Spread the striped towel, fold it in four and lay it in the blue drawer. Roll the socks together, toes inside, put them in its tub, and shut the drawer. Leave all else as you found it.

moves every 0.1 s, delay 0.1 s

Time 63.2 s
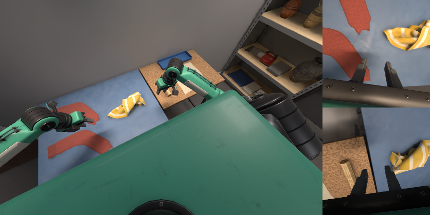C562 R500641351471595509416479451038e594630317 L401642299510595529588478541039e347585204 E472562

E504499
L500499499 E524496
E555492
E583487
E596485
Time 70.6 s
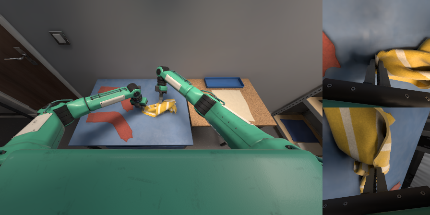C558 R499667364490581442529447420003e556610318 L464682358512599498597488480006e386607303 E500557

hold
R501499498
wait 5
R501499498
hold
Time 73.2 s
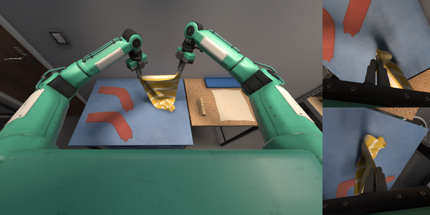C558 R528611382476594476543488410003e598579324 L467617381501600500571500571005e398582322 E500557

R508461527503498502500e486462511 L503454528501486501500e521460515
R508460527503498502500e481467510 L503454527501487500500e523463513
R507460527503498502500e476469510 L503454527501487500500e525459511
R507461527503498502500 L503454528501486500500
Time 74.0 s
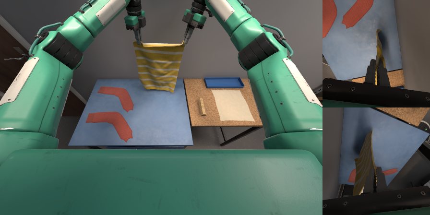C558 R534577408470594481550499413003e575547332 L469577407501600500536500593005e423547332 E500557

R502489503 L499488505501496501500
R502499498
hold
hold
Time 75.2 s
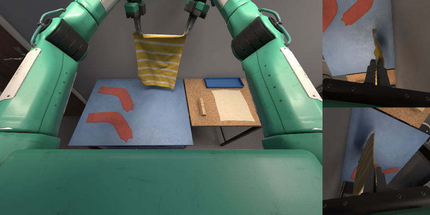C558 R535572411470594482551500414003e571544332 L470572411500600500531500595005e426545332 E500557

hold
hold
hold
hold
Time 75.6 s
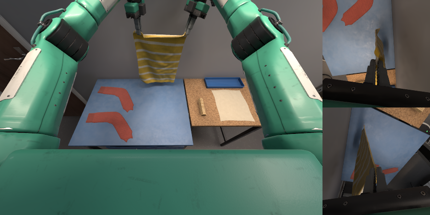C558 R535572411470594482551500414003e571544332 L470572411500600500531500595005e426545332 E500557

hold
hold
hold
hold
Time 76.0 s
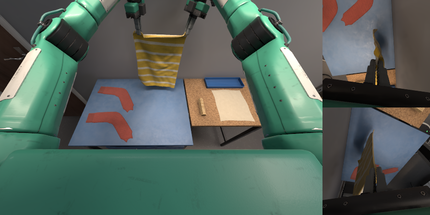C558 R535572411470594482551500414003e571544332 L470572411500600500531500595005e426545332 E500557

hold
hold
hold
hold
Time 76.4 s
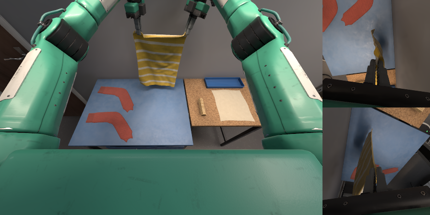C558 R535572411470594482551500414003e571544332 L470572411500600500531500595005e426545332 E500557

hold
hold
hold
hold
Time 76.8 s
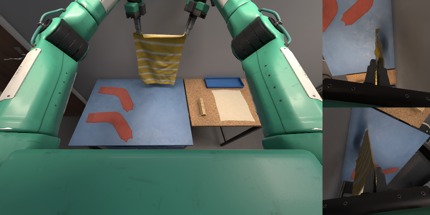C558 R535572411470594482551500414003e571544332 L470572411500600500531500595005e426545332 E500557

hold
hold
hold
hold
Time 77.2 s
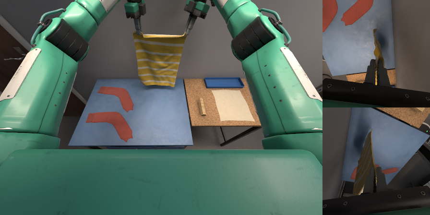C558 R535572411470594482551500414003e571544332 L470572411500600500531500595005e426545332 E500557

hold
hold
hold
hold
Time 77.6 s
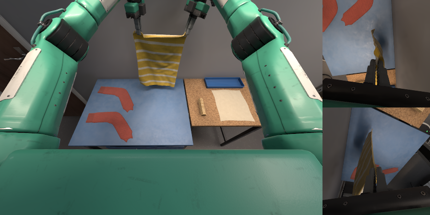C558 R535572411470594482551500414003e571544332 L470572411500600500531500595005e426545332 E500557

hold
hold
hold
hold
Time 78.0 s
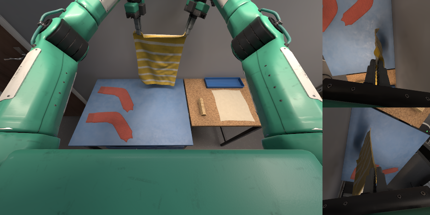C558 R535572411470594482551500414003e571544332 L470572411500600500531500595005e426545332 E500557

hold
hold
hold
hold
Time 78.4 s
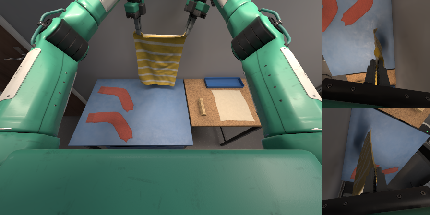C558 R535572411470594482551500414003e571544332 L470572411500600500531500595005e426545332 E500557

hold
hold
hold
hold
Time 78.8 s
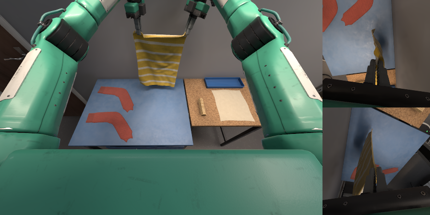C558 R535572411470594482551500414003e571544332 L470572411500600500531500595005e426545332 E500557

hold
hold
hold
hold
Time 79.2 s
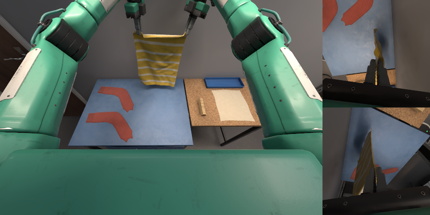C558 R535572411470594482551500414003e571544332 L470572411500600500531500595005e426545332 E500557

hold
hold
hold
hold
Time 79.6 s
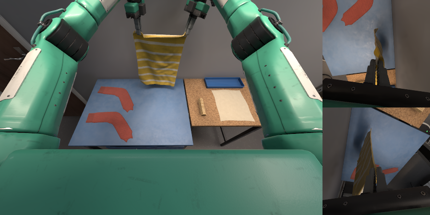C558 R535572411470594482551500414003e571544332 L470572411500600500531500595005e426545332 E500557

hold
hold
hold
hold
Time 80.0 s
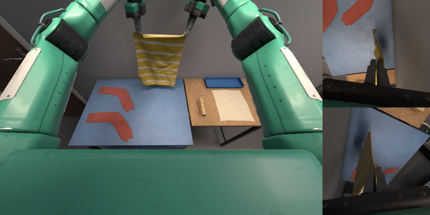C558 R535572411470594482551500414003e571544332 L470572411500600500531500595005e426545332 E500557

hold
hold
hold
hold
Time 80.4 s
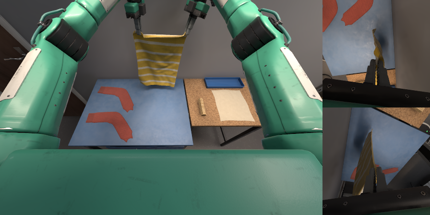C558 R535572411470594482551500414003e571544332 L470572411500600500531500595005e426545332 E500557

hold
hold
hold
hold
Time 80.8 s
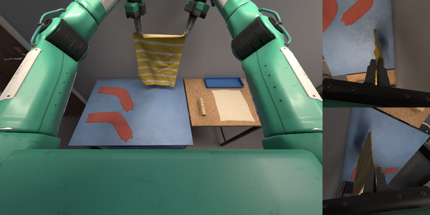C558 R535572411470594482551500414003e571544332 L470572411500600500531500595005e426545332 E500557

hold
hold
hold
hold
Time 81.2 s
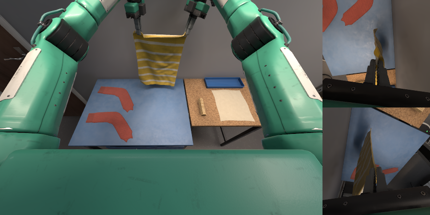C558 R535572411470594482551500414003e571544332 L470572411500600500531500595005e426545332 E500557

R502515487 L498515488e489511500
R503529477 L498528478e475521499
R504536470 L497536471e468528497
R503532463e546536488 L498533463e464525494
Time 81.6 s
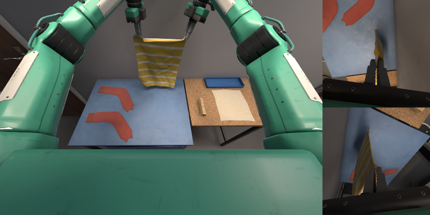C558 R535579406471594482551500414003e586555331 L470579405500600501531499595005e416551331 E500557

R503533454500500500500e548535484 L497533455499500500500e461520491
R503532450500499499500 L496531451499501500500
R503533451500498499500 L497533451499502500500
R503536455501496498500 L497538455499503501500e475524489
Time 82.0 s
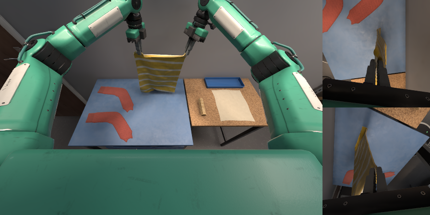C558 R536591391471594483552501414003e601565325 L470591390501600501532499595005e403557328 E500557

R503540458501494498500 L497541459499504501500e478521489
R503541459502494497500 L497541460499505501500
R503541459502494497500 L497541459499505501500
R503541458502494497500 L497541458499505501500
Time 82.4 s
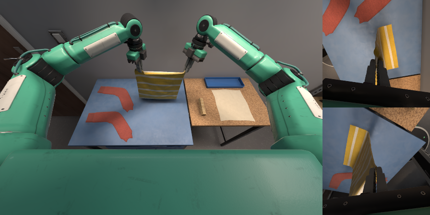C558 R536607373474595484558502418003e613577318 L470607373500600501537499593005e392566323 E500557

R502541458501493497500e516518483 L498542459500505500500
R503541459501493497500 L498542459500505500500
R503541459502494496500 L497541459499505501500
R502541458502494496500 L497541459499506501500
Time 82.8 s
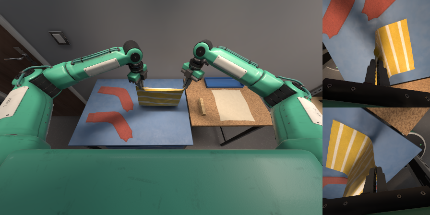C558 R536626356479597485566503425003e622587308 L470626355501600501544499590005e385579316 E500557

R502541458502494497500 L498542458500506501500
R503541458502493497500 L498541458500505501500
R503541458502493497500 L498541458500505501500
R502540458502494497500 L497541459500506501500
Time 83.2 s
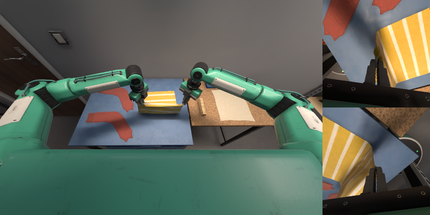C558 R536644339484598487573503432004e626595301 L470643339501600501551499586005e381589310 E500557

R502539459502494497500 L497541459500506501500
R502538460502494497500 L498539460499505501500
R502536461502494497500 L498536461499505501500
R503534463501494497500 L498533463500505500500
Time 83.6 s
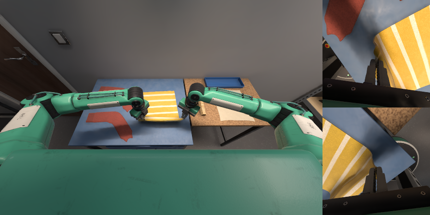C558 R536660324488599489579502439004e628602294 L470660324500600500557500582005e379598304 E500557

R503530466501495497500 L498531465500505500500
R502527467502495497500 L498529467500505501500
R502526468502495497500 L498526469500505501500
R502525469501495497500 L498525470500504501500
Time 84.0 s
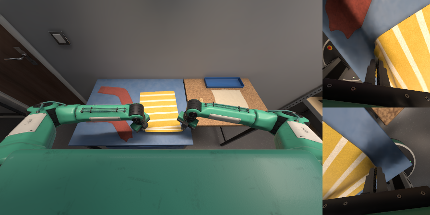C558 R536673311492599491584501445004e628607290 L470673311500600501562499578005e379605299 E500557

R503520473501496498514 L497521473500504501514
R504510482 L495511482
R505502490500500499524 L495501490499501500529e495497498
R504498494 L496497494
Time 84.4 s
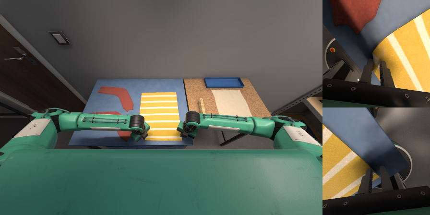C558 R538680303495600492586500449028e629609287 L469680302500600500565500576029e378608296 E500557

R507492492 L493492492
R514479487 L485480486
R518465488e520477494 L482466487
R514455500e516474502 L486455499
